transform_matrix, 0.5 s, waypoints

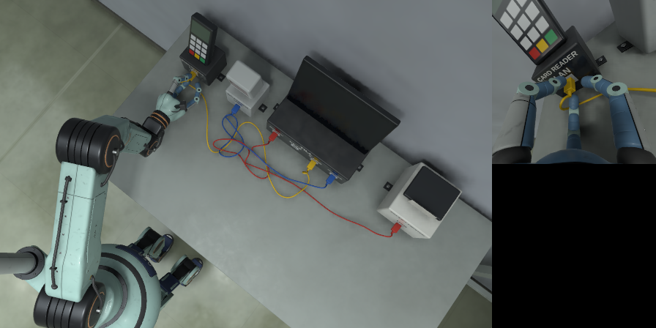R 619 216 46, 97 10 -24, -19 -39 -90, 29, tips 0 -22 147, 19 11 147, -20 11 147. Base. Camera 375 -227 1199, 12 12 -99, 61 -79 -2
matrix: 0.184 -0.185 0.965 0.619 -0.916 -0.388 0.100 0.216 0.356 -0.903 -0.241 0.046; gripper: 0.029; thumb: 0.000 -0.022 0.147; index: 0.019 0.011 0.147; middle: -0.020 0.011 0.147
base: 0.000 0.000 0.000

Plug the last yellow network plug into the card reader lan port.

matrix: 0.222 -0.283 0.933 0.594 -0.917 -0.385 0.102 0.213 0.330 -0.879 -0.345 0.056; gripper: 0.030; thumb: 0.000 -0.023 0.147; middle: -0.019 0.011 0.147
